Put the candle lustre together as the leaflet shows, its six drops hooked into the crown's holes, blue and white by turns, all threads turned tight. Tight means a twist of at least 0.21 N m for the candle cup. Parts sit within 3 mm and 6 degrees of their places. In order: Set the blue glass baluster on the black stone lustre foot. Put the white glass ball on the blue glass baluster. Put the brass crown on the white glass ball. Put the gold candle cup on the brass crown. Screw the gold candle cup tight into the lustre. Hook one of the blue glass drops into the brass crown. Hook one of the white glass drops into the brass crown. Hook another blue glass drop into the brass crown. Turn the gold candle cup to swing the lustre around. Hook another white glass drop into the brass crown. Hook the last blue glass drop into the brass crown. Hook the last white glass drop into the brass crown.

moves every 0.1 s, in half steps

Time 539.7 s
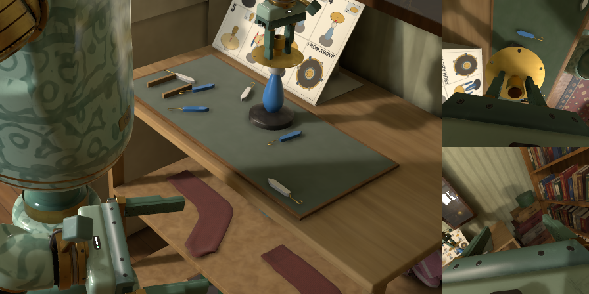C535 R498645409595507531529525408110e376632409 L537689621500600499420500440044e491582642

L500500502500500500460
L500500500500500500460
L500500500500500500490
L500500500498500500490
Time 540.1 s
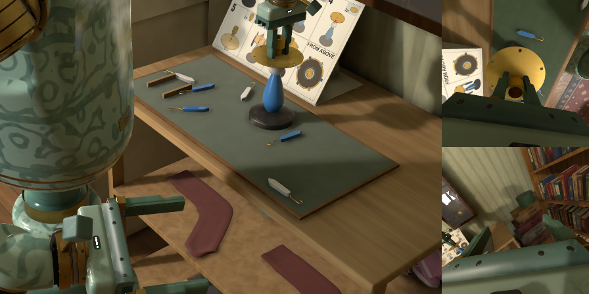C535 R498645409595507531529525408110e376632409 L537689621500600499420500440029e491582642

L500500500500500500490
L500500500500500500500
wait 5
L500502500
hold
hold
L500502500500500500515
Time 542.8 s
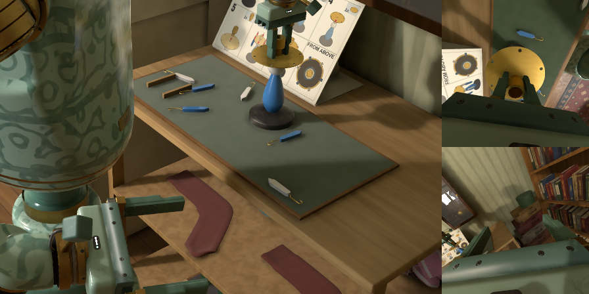C535 R498645409595507531529525408110e376632409 L537689621500600499420500440029e491582642

hold
hold
L500500500
L500500500500500500460
L498500500500500500460
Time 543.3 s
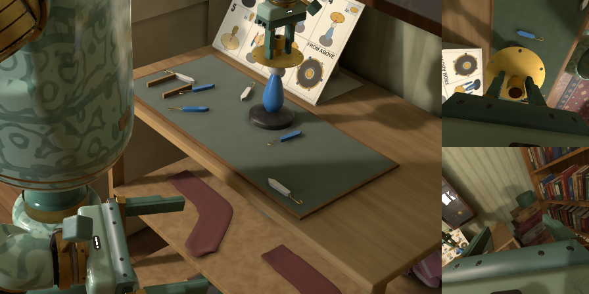C535 R498645409595507531529525408110e376632409 L537689621500600499420500440042e491582642

L498500500500500500460
L500500500500500500490
L500500500500500500490
L500500500500500500490
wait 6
L498502502
hold
hold
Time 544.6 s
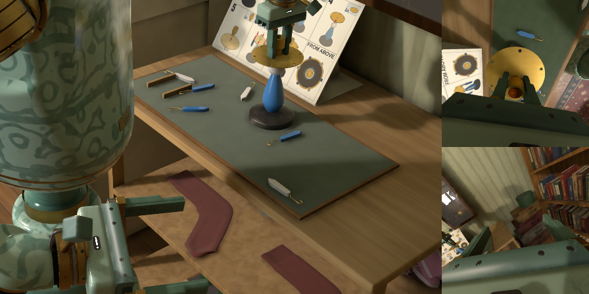C535 R498645409595507531529525408110e376632409 L537689621500600499420500440029e491582642

L500502500500500500515
L500500500
hold
hold
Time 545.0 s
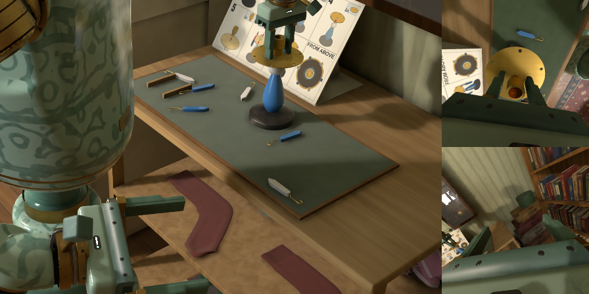C535 R498645409595507531529525408110e376632409 L537689621500600499420500440044e491582642

L498500500500500500460
L498500500500500500460
L500500500500500500471
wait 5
L500502500
hold
hold
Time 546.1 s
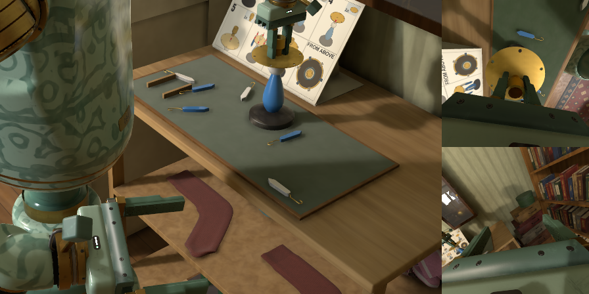C535 R498645409595507531529525408110e376632409 L537689621500600499420500440029e491582642

L500502500500500500515
hold
L500500500
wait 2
L498500502500500500460
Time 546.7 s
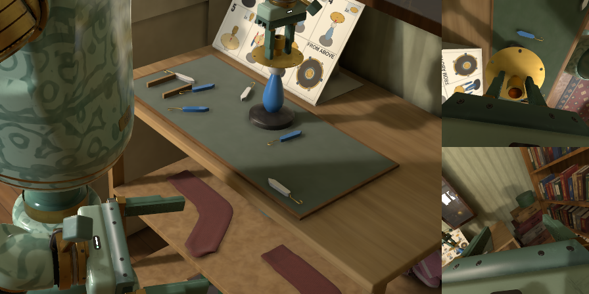C535 R498645409595507531529525408110e376632409 L537689621500600499420500440044e492582642

L498500502500500500460
L500500500500500500460
L500500500500500500490
L500500500500500500490
L500500500500500500490
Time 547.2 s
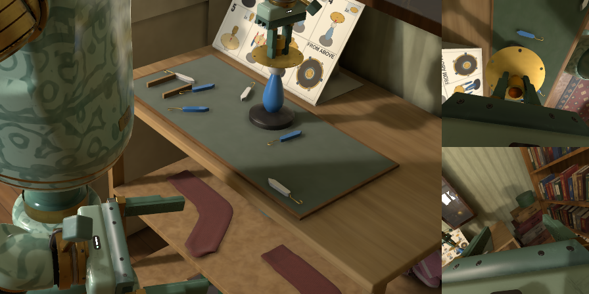C535 R498645409595507531529525408110e376632409 L537689621500600499420500440029e491582642

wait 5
L500502500
hold
hold
L500502500500500500515
hold
L500500500
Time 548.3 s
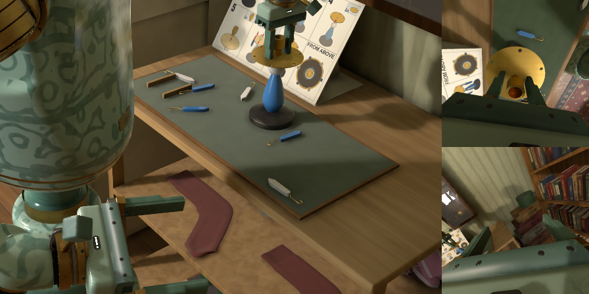C535 R498645409595507531529525408110e376632409 L537689621500600499420500440044e491582642

hold
L500500500500500500460
L500500500500500500460
L500500500500500500460
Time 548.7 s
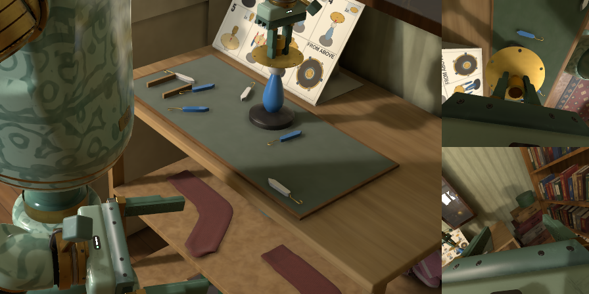C535 R498645409595507531529525408110e376632409 L537689621500600499420500440029e492581642

L500500500500500500490
L500500500500500500490
L500500500500500500490
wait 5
L500502500
hold
hold
L500502500500500500515
hold
hold
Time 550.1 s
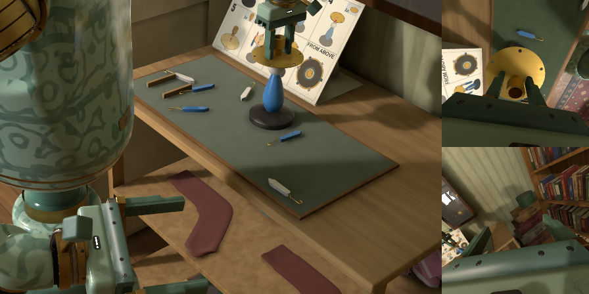C535 R498645409595507531529525408110e376632409 L537689621500600499420500440044e492581642

L498500500
L498500500498500500460
L500500500498500500460
L500500500500500500468
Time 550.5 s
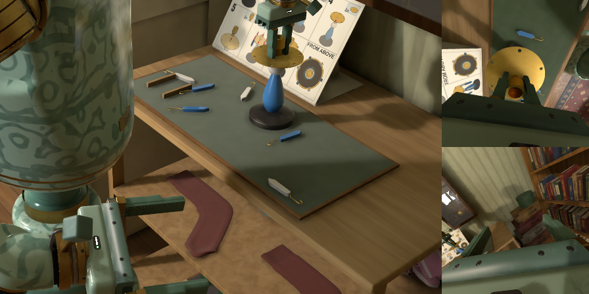C535 R498645409595507531529525408110e376632409 L537689621500600499420499440029e491582642

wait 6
L500502500
hold
hold
L500502500500500500515
hold
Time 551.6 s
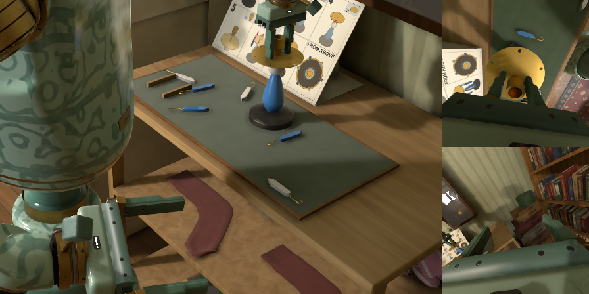C535 R498645409595507531529525408110e376632409 L537689621500600499420499440044e491582642

hold
L500500502
L500500502500500498460
L500500500500500498460
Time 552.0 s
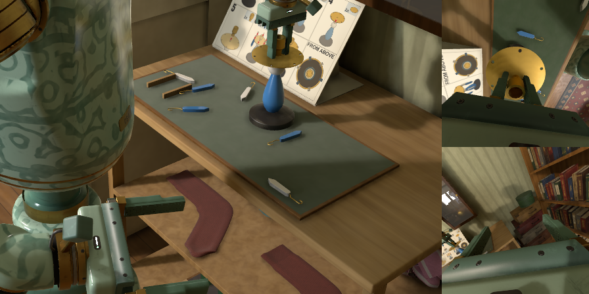C535 R498645409595507531529525408110e376632409 L537689621501600499420500440029e491582642

L498500500500500500470
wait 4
L500502500
hold
hold
L500502500500500500515
